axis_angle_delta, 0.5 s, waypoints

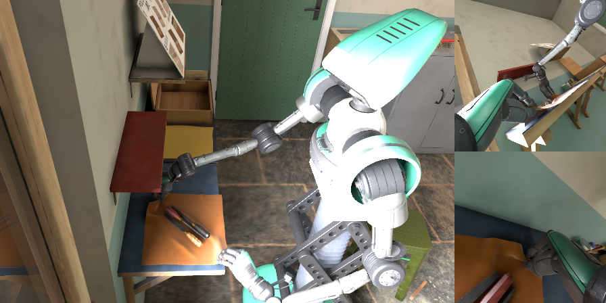R 608 -123 19, 2 1 -100, 91 -41 1, 0, tips 15 38 125, 21 52 126, 4 50 125, -13 48 122, -28 49 109. L 368 134 30, 59 -68 -43, -28 33 -90, 0, tips 14 -40 125, 21 -50 126, 4 -48 126, -13 -47 122, -28 -49 110. Base. Camera 488 904 1063, -9 -78 -62, -100 6 7

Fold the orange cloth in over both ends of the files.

right position: -0.5 0.4 2.3; gripper: 0.1; thumb: 0.3 2.7 -1.1; index: -0.1 -1.6 -0.6; middle: 0.1 -0.8 -0.3; ring: 0.0 -0.1 0.0; little: 0.0 0.0 0.0
left position: 0.0 0.0 0.0; thumb: 0.5 -3.2 -1.6; index: -0.2 1.9 -0.9; middle: 0.1 1.0 -0.6; ring: 0.0 -0.1 0.0; little: 0.0 -0.1 0.0
base: 0.0 0.0 0.0
